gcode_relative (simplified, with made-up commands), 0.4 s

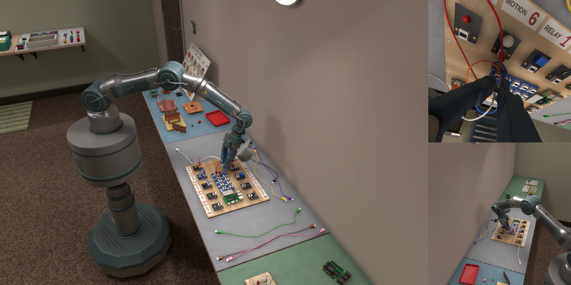R 337 -573 65, -42 6 -90, -21 -98 4, 9. Base. Camera -499 -1428 1063, 54 60 -58, 73 -68 -3

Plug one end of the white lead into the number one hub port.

G91 G1 X-0.2 Y-0.1 Z-1.1 A0.0 B0.2 C0.1 S7.1
